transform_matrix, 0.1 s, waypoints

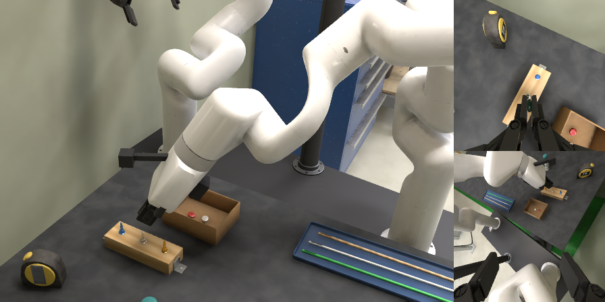R 226 -268 369, 25 59 -77, 54 -74 -39, 89. L 493 -68 105, 27 -44 -85, -85 -53 1, 6. Camera 1057 433 740, -71 -43 -55, -54 84 4
right matrix: 0.802 0.541 0.251 0.226 0.318 -0.745 0.587 -0.268 0.505 -0.391 -0.770 0.369; gripper: 0.089
left matrix: 0.458 -0.846 0.273 0.493 -0.721 -0.533 -0.443 -0.068 0.521 0.006 -0.854 0.105; gripper: 0.006

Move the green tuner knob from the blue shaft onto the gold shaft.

right matrix: 0.802 0.541 0.252 0.226 0.318 -0.745 0.586 -0.268 0.505 -0.390 -0.770 0.369
left matrix: 0.681 -0.564 0.468 0.477 -0.469 -0.826 -0.314 -0.025 0.563 -0.006 -0.826 0.100; gripper: 0.000
